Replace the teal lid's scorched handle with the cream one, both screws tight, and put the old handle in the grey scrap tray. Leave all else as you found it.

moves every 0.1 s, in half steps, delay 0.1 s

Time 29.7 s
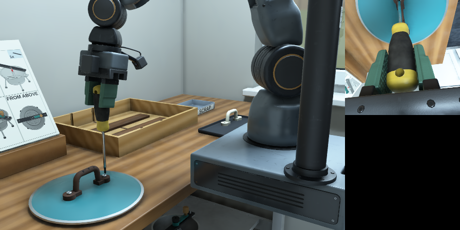C514 R462542436486598487569500427031e541448447

R497500504498584501500
R499500503498560501500
R500504500498532501500
R500510500500510500500
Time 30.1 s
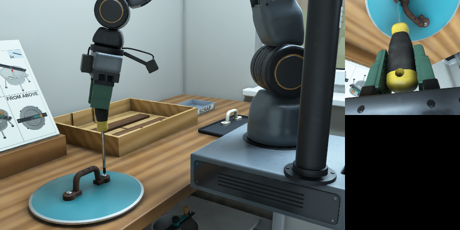C514 R462542436481598494530500405031e542448446

R499512503
R500508500499496498500
R502506499499478498500
R504506498501454497500
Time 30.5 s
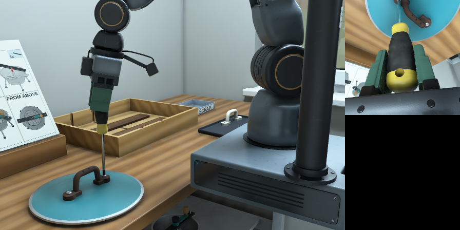C514 R462544436481598493535500406031e541448446

R504506498501426497500
R505506497502404499500
R507506496504394498500
R508506498504392498500
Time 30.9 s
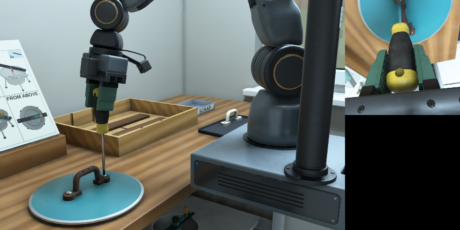C514 R462544435487598484579500439031e540448447

R509506500504394498500
R509506500504392498500
R508506503503392496500
R506506504503392496500
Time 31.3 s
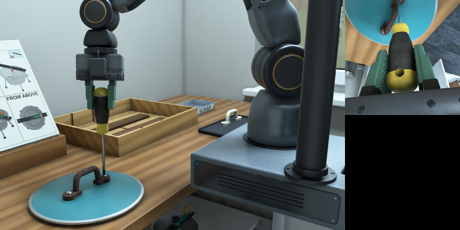C514 R464544435504598481597501525031e534451447

R507506505504394498500
R507508505504392498500
R505506506504392498500
R504506507504392498500
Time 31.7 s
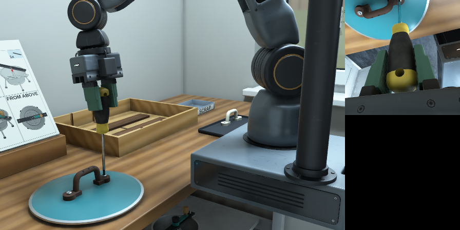C514 R465544436516598490549501587031e530452446

R504506507504394498500
R502506508504392498500
R500506509504392498500
R497506508504392498500
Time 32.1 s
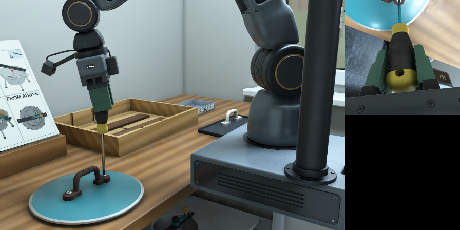C514 R465544437517598505470500596031e529453444

R496506506504392498500
R496506506504394500500
R496506505504394500500
R495506503504392500500
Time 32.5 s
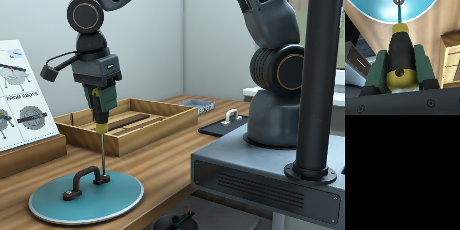C514 R464544438508598517411499545031e532452443

R494506501504392498500
R494506501504394498500
R496506500502414499500
R496506502502438499500
